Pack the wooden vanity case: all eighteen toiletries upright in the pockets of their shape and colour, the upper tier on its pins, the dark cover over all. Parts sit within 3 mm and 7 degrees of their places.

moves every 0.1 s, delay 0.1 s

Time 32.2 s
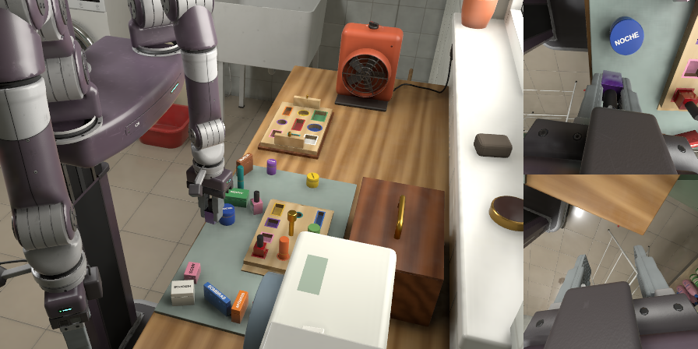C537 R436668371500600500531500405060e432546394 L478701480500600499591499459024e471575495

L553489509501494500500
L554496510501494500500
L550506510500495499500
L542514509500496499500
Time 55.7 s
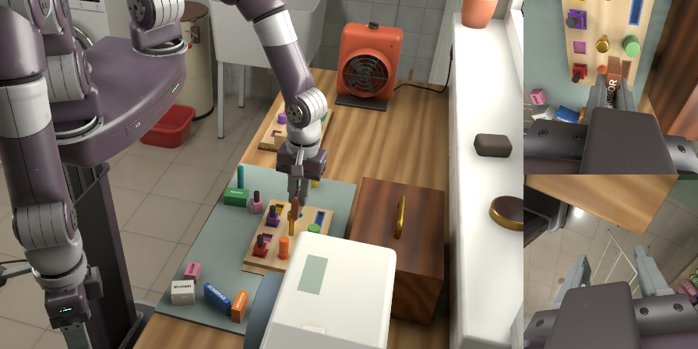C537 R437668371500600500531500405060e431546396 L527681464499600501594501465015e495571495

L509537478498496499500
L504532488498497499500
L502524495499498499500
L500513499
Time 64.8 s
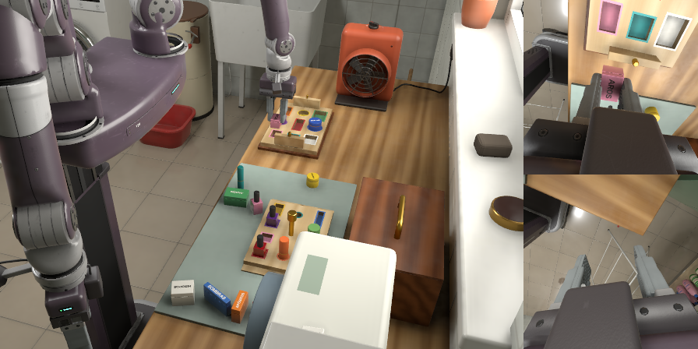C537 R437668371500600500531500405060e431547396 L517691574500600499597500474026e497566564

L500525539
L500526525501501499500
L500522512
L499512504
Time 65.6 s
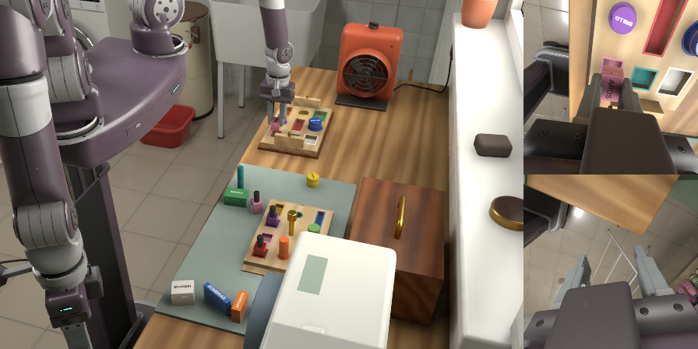C537 R437668371500600500531500405060e431547396 L517703589500600500596500473026e498580577

hold
L499500500
L499500500
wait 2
L499507500500501500500
L499514500
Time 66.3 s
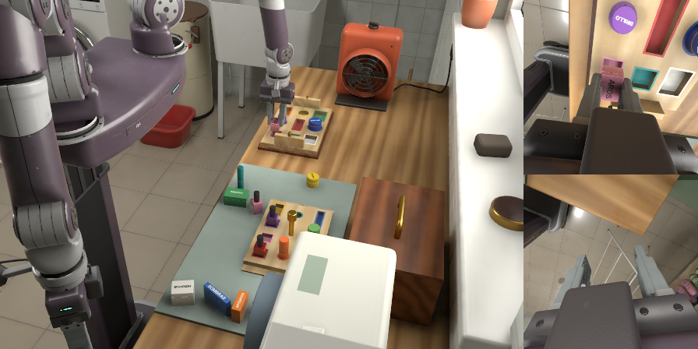C537 R437668371500600500531500405060e431547396 L517704589500600500596500472026e498580577

L500514500
L500512500
L500510500
L499508500
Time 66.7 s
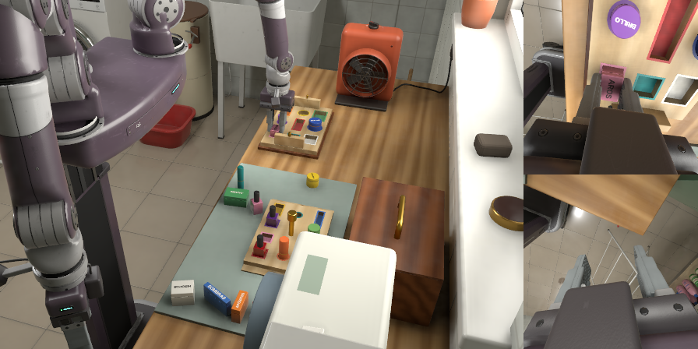C537 R437668371500600500531500405060e431547396 L517710588499600500596500472026e499586577

L499504501
L499501500
hold
hold
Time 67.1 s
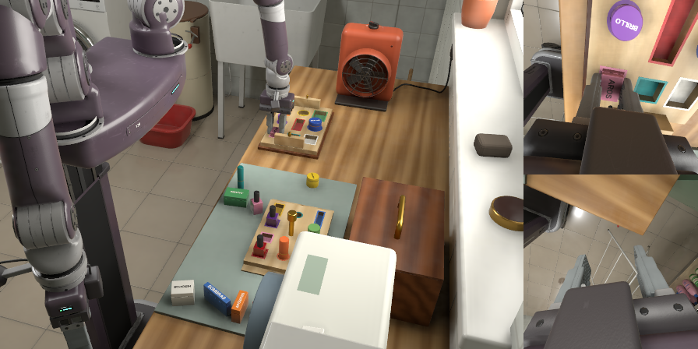C537 R437668371500600500531500405060e431547396 L517712588500600500596500472026e500588578

L499500500500500500510
hold
hold
hold
L499498501
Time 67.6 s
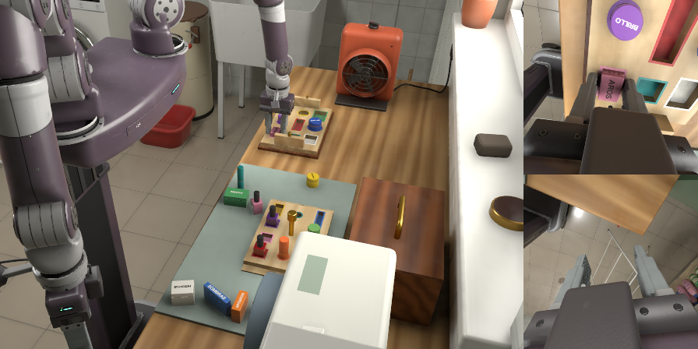C537 R437668371500600500531500405060e431547396 L517712588500600500596500472036e500588577

L499489500
L499479497
L494474486500504500500
L488474472500508500500
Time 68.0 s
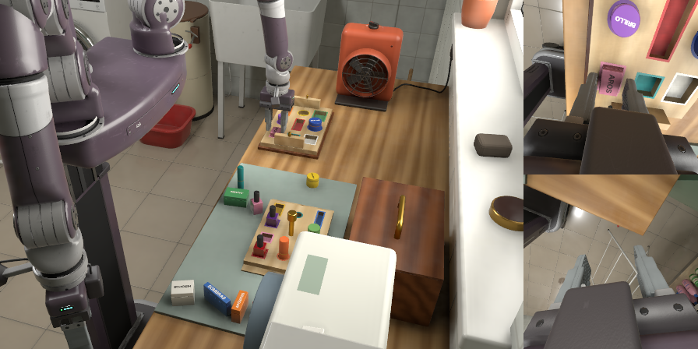C537 R437668371500600500531500405060e431547396 L517707588500600500596500472036e499583577

L483480460499510500500
L481487453499511500494
Re500500499 L480492450500511501500e495489465
L479495449499512501500e493493462
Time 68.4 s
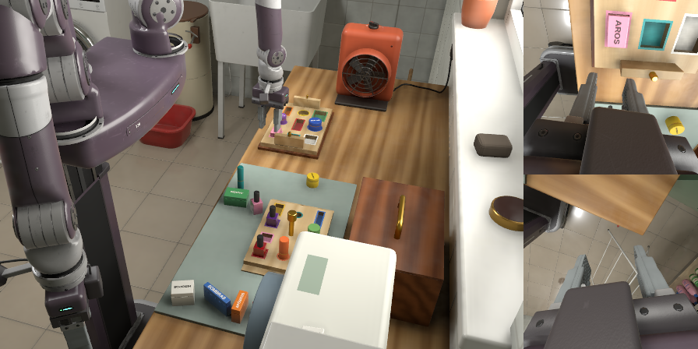C537 R437668371500600500531500405060e431547396 L511699572501600500591500459031e498573567

Re500500498 L479496450499512500500e489495461
Re500500498 L479496450499512500500e484496459
L480496451499511501500
L481496451499511501500
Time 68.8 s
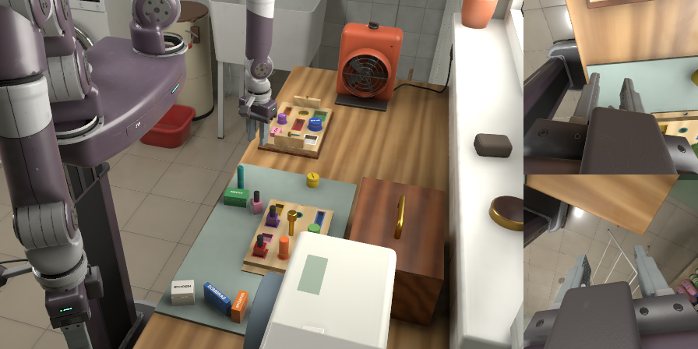C537 R437668371500600500531500405060e431546395 L502697550500600500583500444030e495570550

L482495453499511500500
L484496458499510500500
L488497467499508500500
L491497477499506501500
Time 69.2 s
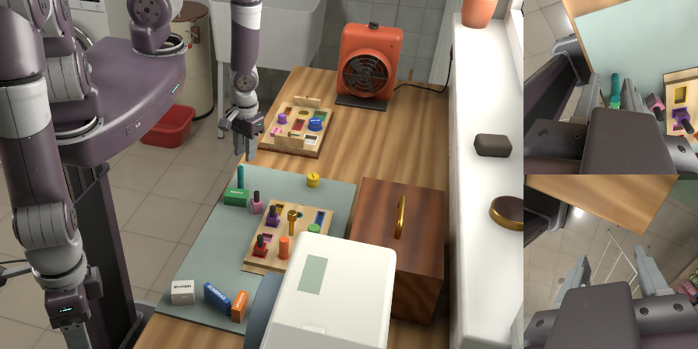C537 R437668371500600500531500405060e431546395 L494695530500600501573500431030e488569532

L496498488
L499499496498501500500
hold
hold
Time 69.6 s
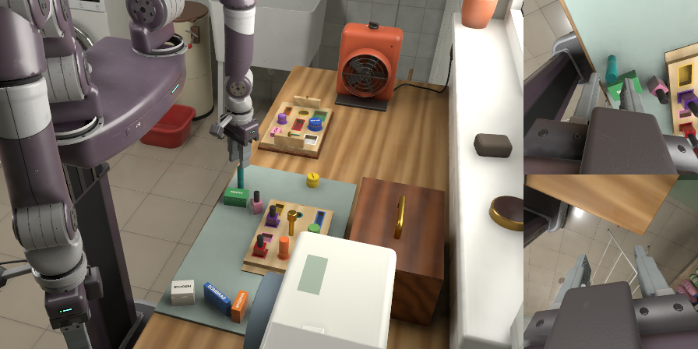C537 R437668371500600500531500405060e431546395 L492695524500600500569500427030e484568527

L501508501
L502517501
L502518501500500501500
L501515501
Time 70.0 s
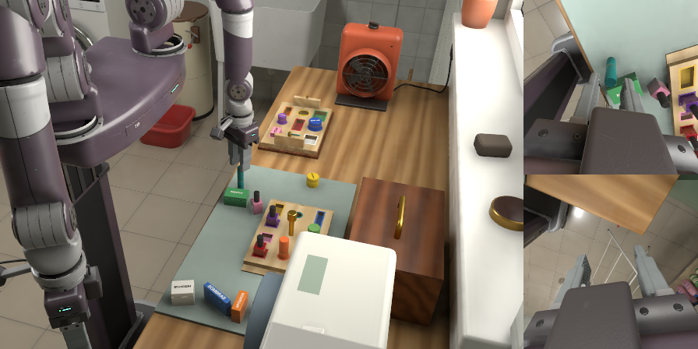C537 R436668371500600500531500405060e431546395 L492699524500600500569500427030e483572528

L501510501
L500503501500500500500
hold
L499499501500500500470
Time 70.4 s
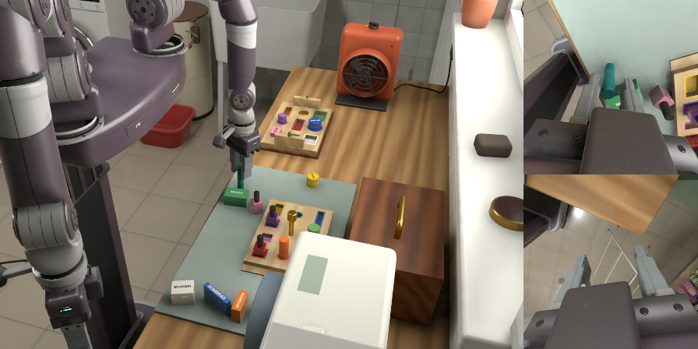C537 R437668371500600500531500405060e431546395 L493703524499600500569501427030e485577527

hold
L500500501
hold
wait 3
L498491501500500501500
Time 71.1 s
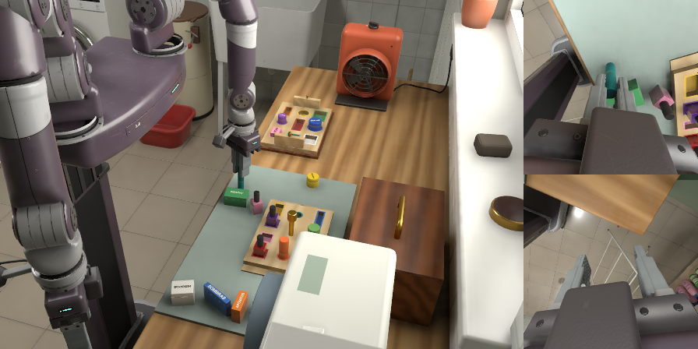C537 R437668371500600500531500405060e431546395 L493703524499600500569501427015e486576527

L500482500500501502500
L509476493501505504500
L518474485501509505500
L527479477501512504500
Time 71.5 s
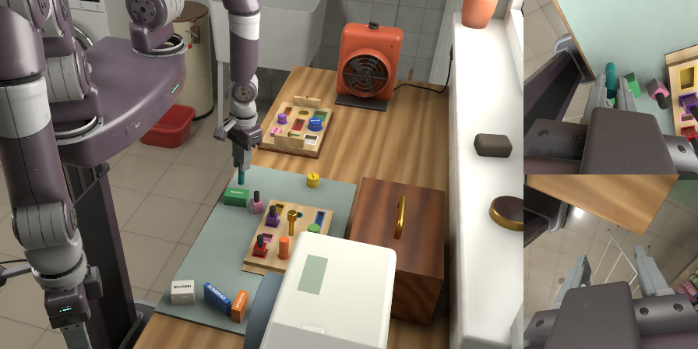C537 R436668371500600500531500405060e431546395 L494696523496600501566503425015e490570525

L533485473500513501500
L536490471499514500500
L537492471498514498500
L536495471498513498500
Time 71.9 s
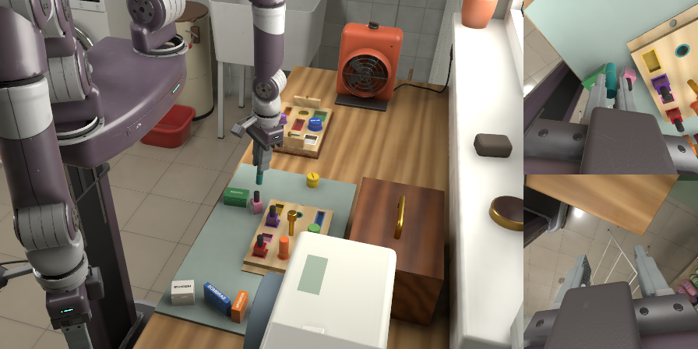C537 R437668371500600500531500405060e431546395 L508689511493600502551506414015e499563516

L537498471498513498500
L535504472498513498500
L530509476498512497500
L520513484498509497500
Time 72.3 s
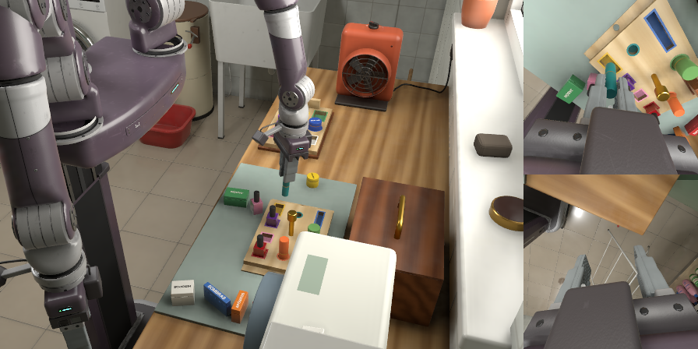C537 R437668371500600500531500405060e431546395 L523689498496600501533503406015e502567510

L511514492498506497500
L503509498499503498500
hold
hold
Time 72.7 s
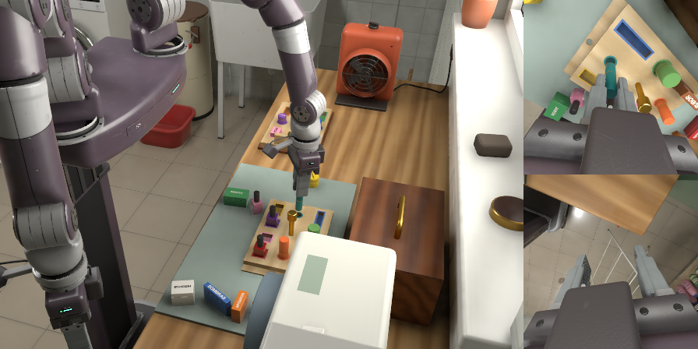C537 R437668371500600500531500405060e431546395 L529694493499600500524500403015e504574508

L500499501
L500500501
L500506502
L500513502
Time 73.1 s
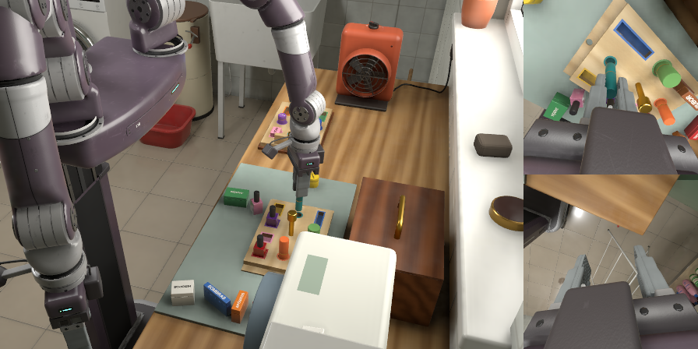C537 R437668371500600500531500405060e431546395 L529694493499600500524500403015e504574508

L500514502
L499511501
L499508501
L499508501
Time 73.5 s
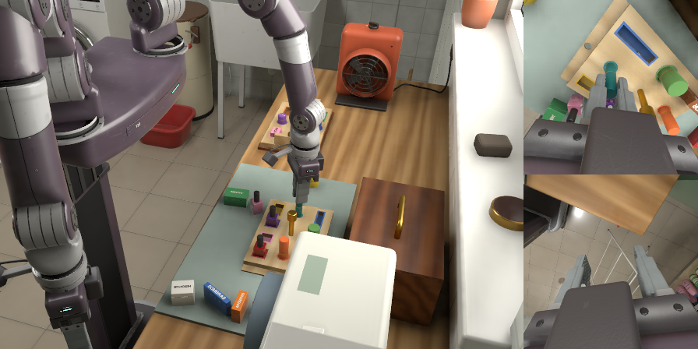C537 R437668371500600500531500405060e431546395 L530700493499600500524500403015e506579507

hold
hold
hold
hold
L499500501500500500511
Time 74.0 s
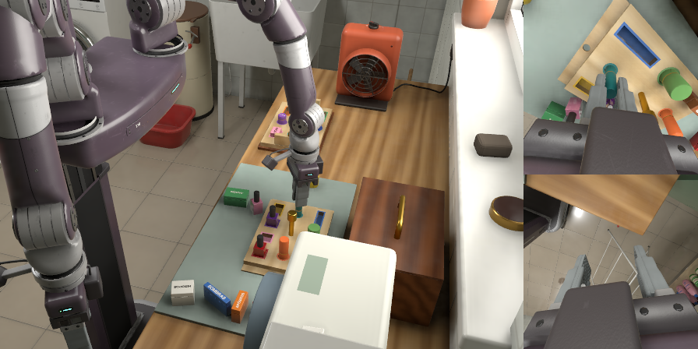C537 R437668371500600500531500405060e431546395 L530702493499600500524500403015e506581507

hold
hold
hold
L500494502
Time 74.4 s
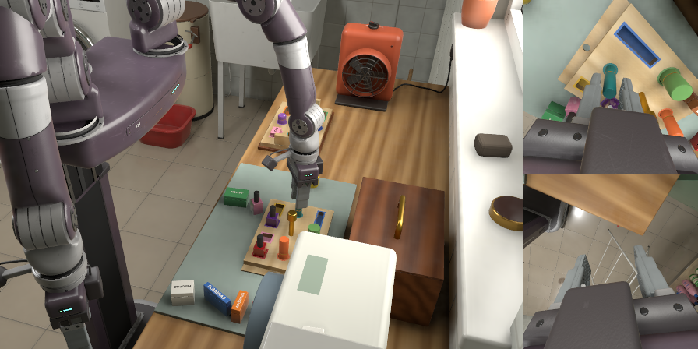C537 R437668371500600500531500405060e431546395 L529702493499600500524500403026e506581507

L500484502
L491478505499503500500
L475478511500507500500
L462485516500511500500
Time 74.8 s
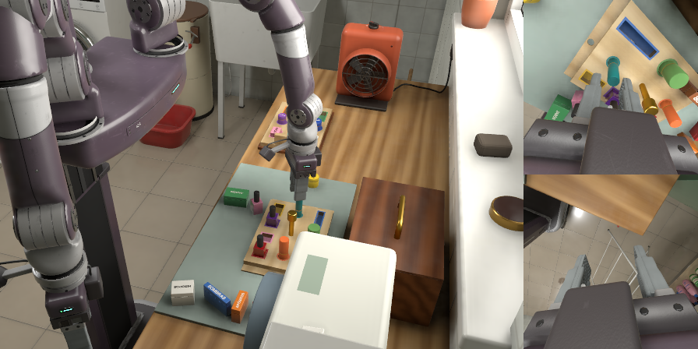C537 R437668371500600500531500405060e431546395 L527696494500600499521499402026e505575508

L454495520500513500500
L451504522500514501525
Re500500499 L451509522500514501500e480503505
L453513521500513501500
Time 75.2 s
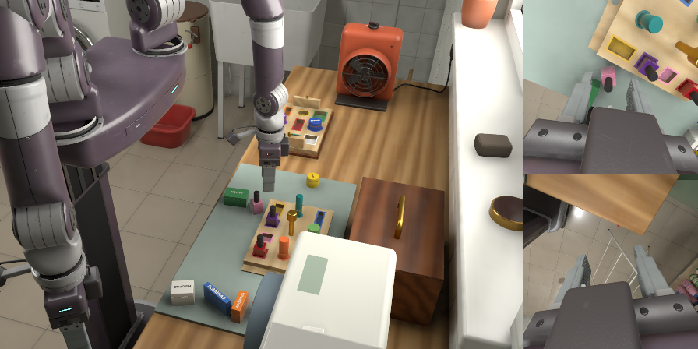C537 R437668371500600500531500405060e431546395 L507695502500600500501500400051e498568509

L458516518500512500500
L467518514500511500500
L479519510500508501500
L490515506499505501500
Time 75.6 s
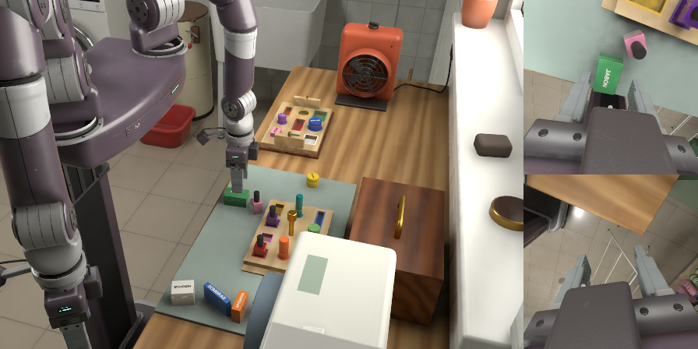C537 R436668371500600500531500405060e431546395 L491702509500600500484500401051e488574512

Le481509514
L500501501e479504514
Le478503514
Le478503514
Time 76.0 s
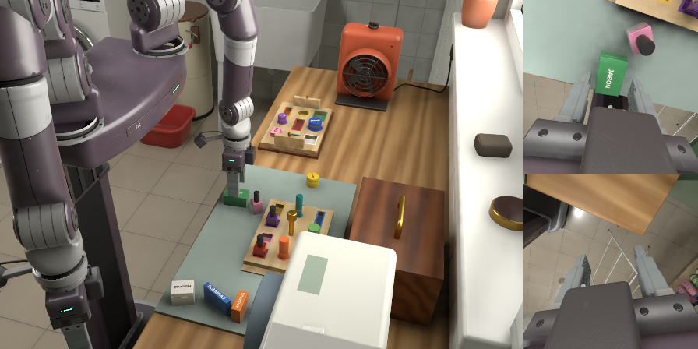C537 R437668371500600500531500405060e431546395 L490705510499600499481499402051e488578512

hold
hold
L500508502
L499516502501500500500
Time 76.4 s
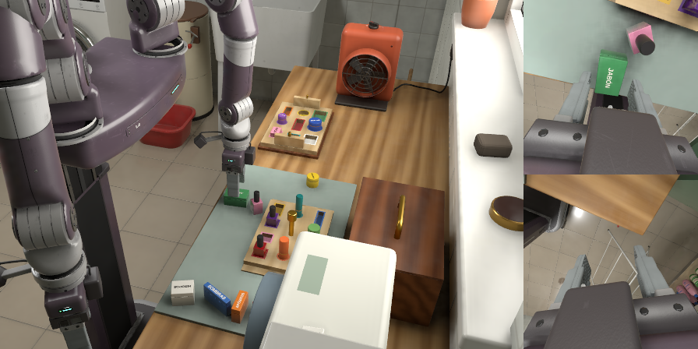C537 R437668371500600500531500405060e431546395 L490705510499600499481499402051e488578512

L499517502
L500514501
L499508501
L499502501
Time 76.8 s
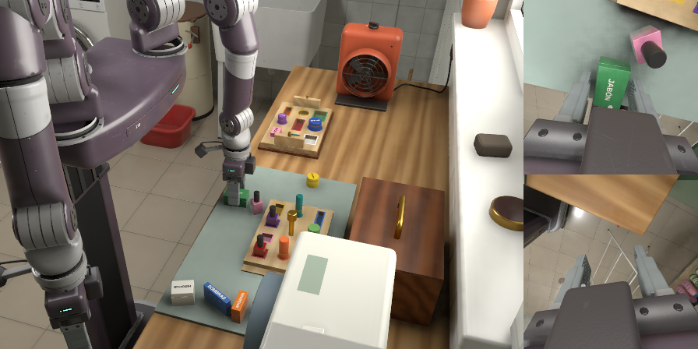C537 R437668371500600500531500405060e431546395 L490712510499600501481501402051e489585511

hold
L500500502500500499460
L499500502500500500460
L499499501499500500463
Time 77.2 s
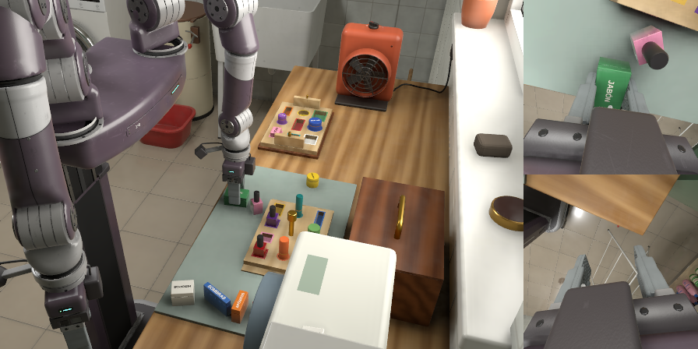C537 R437668371500600500531500405060e431546395 L490713510500600501481501402037e489586511

hold
L500499501500500500500
hold
hold
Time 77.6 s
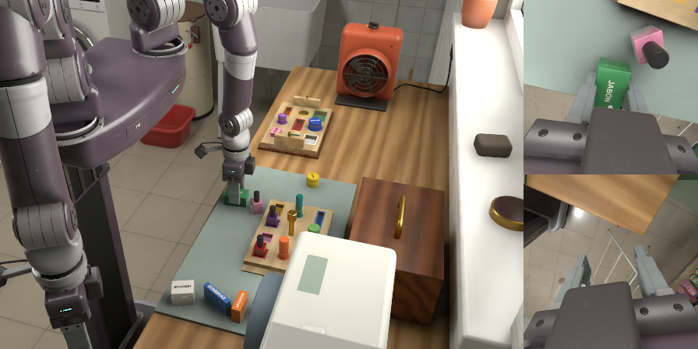C537 R437668371500600500531500405060e431546395 L490713510500600500481500402037e489585511

hold
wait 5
L500499502
hold
hold
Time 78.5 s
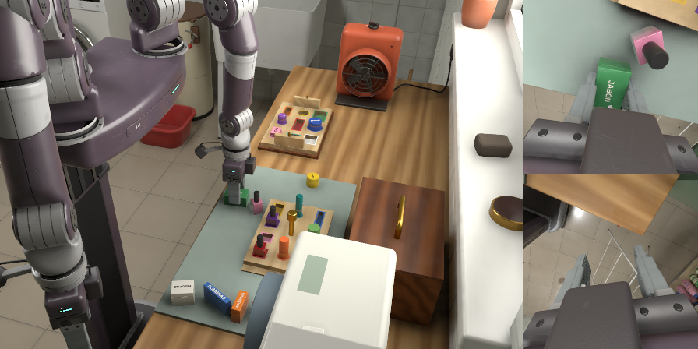C537 R437668371500600500531500405060e431546395 L490712510500600500481500402037e489585511

L499499501
L499498501
L499490502
L501480504500499500500
Re500500501 L506471511500494500500e504472510
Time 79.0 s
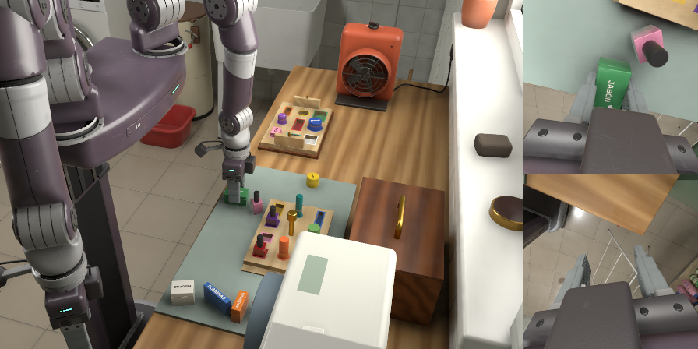C537 R437668371500600500531500405060e431546395 L490711510500600500481500402037e489584512

Re500500502 L511467521500488500500e511468518
Re500501502 L517471531500485500500e518471527
L521478538500484500500
L524484542501484500500
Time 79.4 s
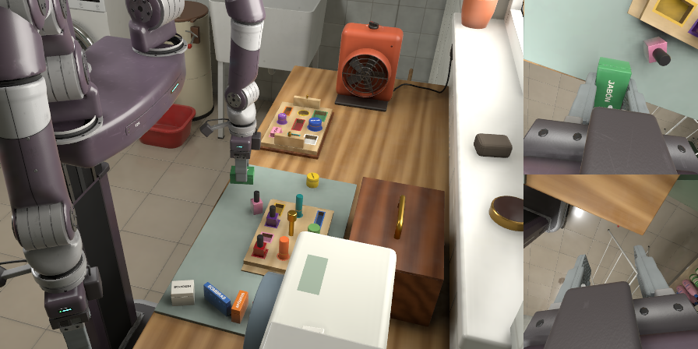C537 R437668371500600500531500405060e431546396 L495698518500600499495499400037e493571520

L525488544501483500500
L525491544501483500500
L526494544500484500500
L526496545500484500500
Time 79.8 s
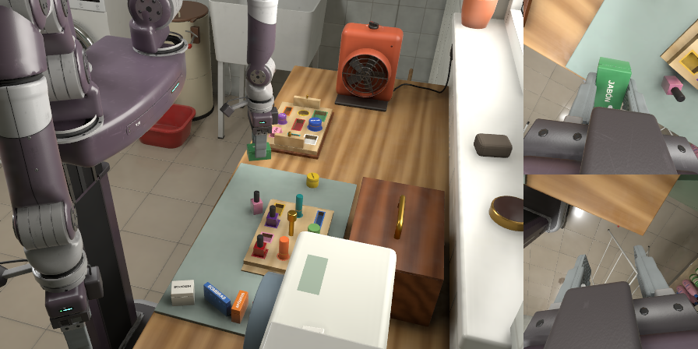C537 R437668371500600500531500405060e431546396 L506692537500600500520500402037e497566538

L526496546500483500500
L526497546501483500500
L526497547501484500500
L526497547501484500500
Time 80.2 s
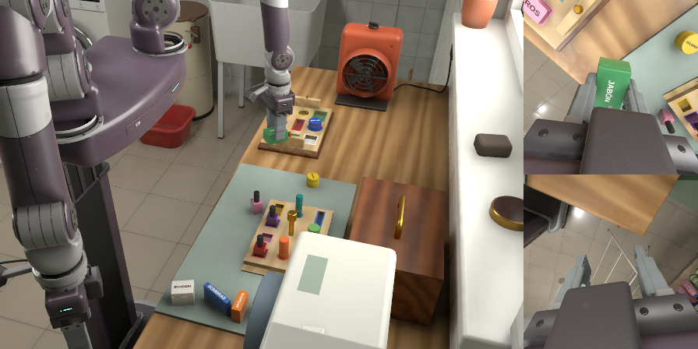C537 R437668371500600500531500405060e431546396 L517691555499600499543500410037e500566553

L526496546501484499500
L526497546501484499500
L526497546501483500500
L526497546501483500500
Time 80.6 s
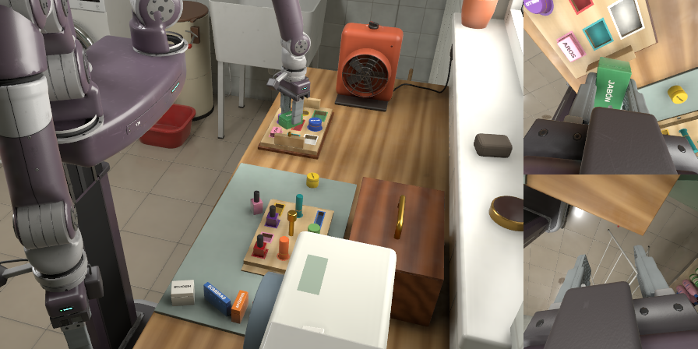C537 R437668371500600500531500405060e431546396 L529690575500600499563500422037e501570565

L526498546501484500500
L526500546501484499500
L526503545501483499500
L525507544501483499500
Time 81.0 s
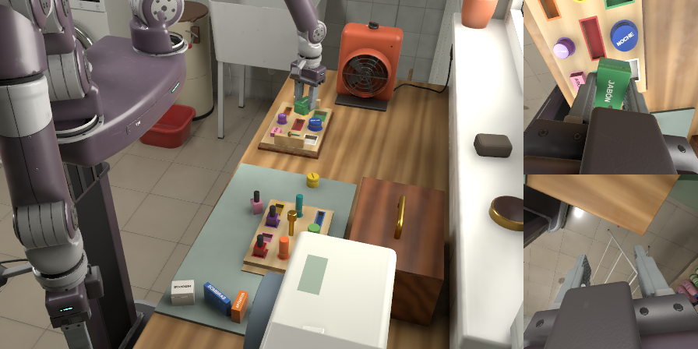C537 R437668371500600500531500405060e431546396 L540690594499600499580500440037e504577575

L524511543501484499500
L522518538501485499500
L517523531501486499500e513534520
Re500500502 L510524519501489499500e511526514
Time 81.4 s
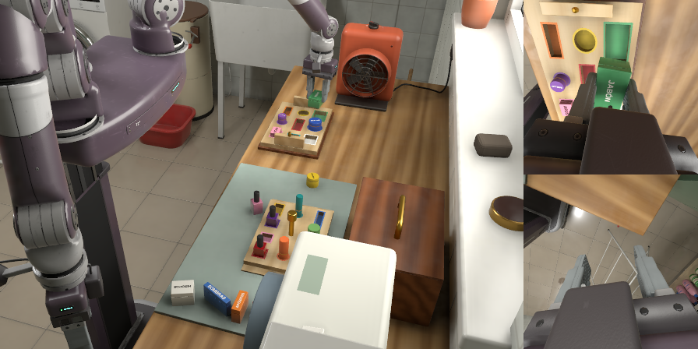C537 R437668371500600500531500405060e431546396 L551695612499600499592501460037e507593583

Re500499498 L504521509501492499500e504523506
L501512504e501515501
L500503501501498499500e500505500
Le500501500
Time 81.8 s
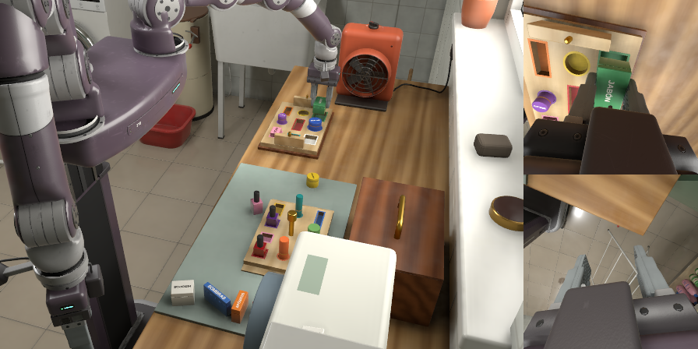C537 R437668371500600500531500405060e431546396 L554703618499600500596500472037e509602587

L499498499500500500500
L499500499
L499506499
L498512498
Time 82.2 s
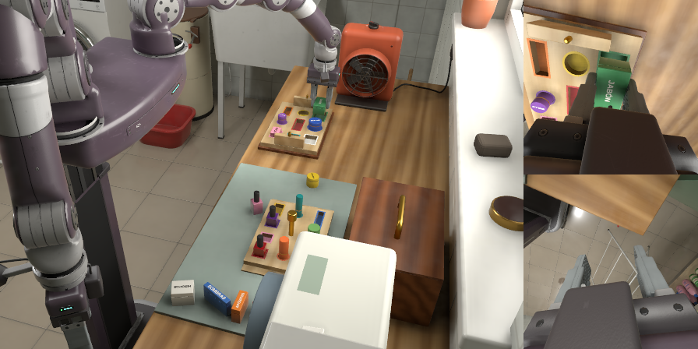C537 R437668371500600500531500405060e431546396 L554703617500600500596500472037e509602587

L498514498
L499512499
L499510500
L499508500
